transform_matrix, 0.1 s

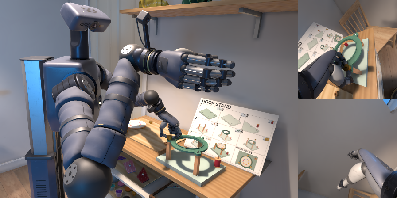R 428 -470 555, 99 -13 0, -13 -99 -7, 96, tips 15 -12 123, 21 106 124, 4 106 125, -13 107 122, -28 104 102. L 449 50 131, 0 0 -100, -95 30 0, 11, tips 18 -27 107, 18 -64 108, 7 -43 74, -10 -40 66, -22 -39 60. Base. Camera 227 -932 600, 11 96 -26, 99 -10 4
right matrix: -0.010 -0.134 0.991 0.428 -0.066 -0.989 -0.135 -0.470 0.998 -0.067 0.001 0.555; gripper: 0.096; thumb: 0.015 -0.012 0.123; index: 0.021 0.106 0.124; middle: 0.004 0.106 0.125; ring: -0.013 0.107 0.122; little: -0.028 0.104 0.102
left matrix: -0.303 -0.953 -0.002 0.449 -0.953 0.303 -0.003 0.050 0.003 0.001 -1.000 0.131; gripper: 0.011; thumb: 0.018 -0.027 0.107; index: 0.018 -0.064 0.108; middle: 0.007 -0.043 0.074; ring: -0.010 -0.040 0.066; little: -0.022 -0.039 0.060
base: 0.000 0.000 0.000

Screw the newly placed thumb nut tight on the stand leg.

left matrix: -0.401 -0.916 -0.002 0.449 -0.916 0.401 -0.003 0.050 0.003 0.001 -1.000 0.131; gripper: 0.009; thumb: 0.018 -0.029 0.105; index: 0.019 -0.061 0.106; middle: 0.007 -0.043 0.072; ring: -0.010 -0.040 0.065; little: -0.021 -0.039 0.058
